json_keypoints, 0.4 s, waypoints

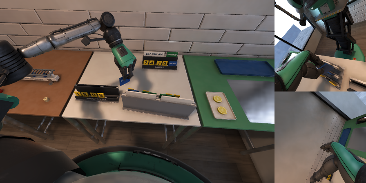R 336 -362 605, 66 75 6, 74 -63 -21, 96, tips 15 -12 123, 21 106 124, 4 106 125, -13 107 122, -28 104 102. L 417 172 234, 1 -2 -100, 57 82 -1, 1, tips 15 -39 125, 24 -54 126, 6 -55 126, -10 -43 55, -22 -41 51. Base. Head 15 53. Camera 72 19 612, 58 16 -80, 26 -97 0
{"right": {"points": [257.1, -452.5, 597.6, 292.7, -325.5, 616.5, 379.1, -399.1, 592.7], "thumb": [14.9, -12.0, 123.1], "index": [21.1, 105.6, 124.2], "middle": [3.9, 106.3, 125.3], "ring": [-12.5, 106.7, 121.6], "little": [-28.1, 104.4, 102.2]}, "left": {"points": [415.8, 174.2, 353.8, 422.9, 180.6, 233.7, 411.2, 163.7, 233.9], "thumb": [14.8, -39.3, 124.6], "index": [24.3, -54.4, 126.2], "middle": [5.7, -55.2, 125.7], "ring": [-10.0, -43.2, 55.5], "little": [-21.8, -41.2, 51.0]}, "base": [0.0, 0.0, 0.000], "head": [0.263, 0.927]}

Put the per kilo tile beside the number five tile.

{"right": {"points": [256.9, -452.7, 597.7, 292.6, -325.7, 616.6, 379.0, -399.4, 592.7]}, "left": {"points": [410.1, 243.3, 308.4, 417.0, 247.1, 188.2, 398.3, 238.6, 188.6], "thumb": [16.6, -49.9, 121.1], "index": [22.8, -48.2, 124.1], "middle": [5.5, -50.4, 123.7], "ring": [-10.1, -43.5, 55.2], "little": [-21.2, -40.4, 52.0]}, "base": [0.1, 0.0, 0.000], "head": [0.262, 0.926]}
